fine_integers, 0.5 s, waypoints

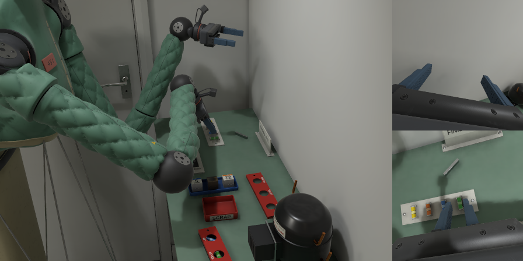R 632 215 54, 48 9 -87, 19 -98 1, 25. L 728 298 374, 96 -28 -11, -27 -96 3, 110. Camera 679 -1462 986, -6 87 -49, 100 4 -5
63176,21491,5364,-29865,-2930,-7731,2491,72826,29813,37371,21755,-2755,19486,11000

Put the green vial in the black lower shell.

63172,21504,4764,-29749,-3176,-7746,2491,72862,29842,37376,21770,-2778,19488,11000
